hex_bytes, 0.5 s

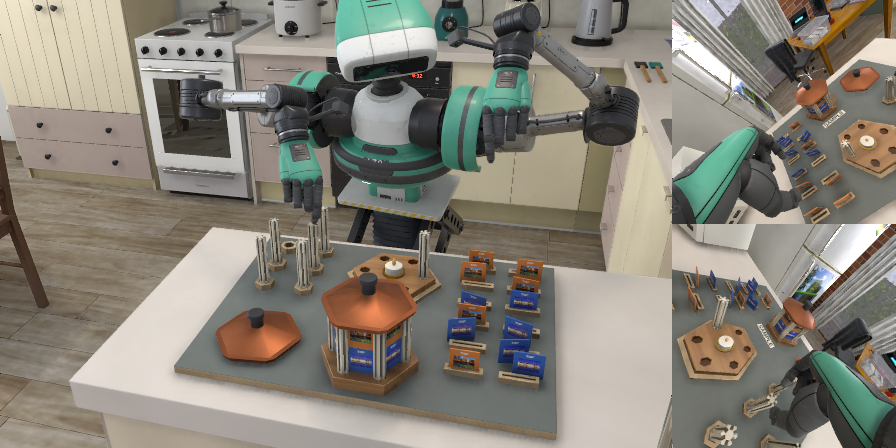R -64 565 1116, 0 100 1, 26 1 -97, 18, tips 15 24 124, 15 70 125, 6 43 74, -10 40 66, -21 39 59. L 262 428 1071, 2 100 0, 32 -1 95, 29, tips 15 -16 124, 15 -77 126, 6 -43 74, -10 -40 66, -22 -39 60. Base. Camera 718, -1 47 88, 100 3 0

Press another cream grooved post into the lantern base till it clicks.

7EE7FD83D800800800D07800800800800800800800800800800800800800800800800800800800800800B14800800800800800800800800800800800800800800800800800800
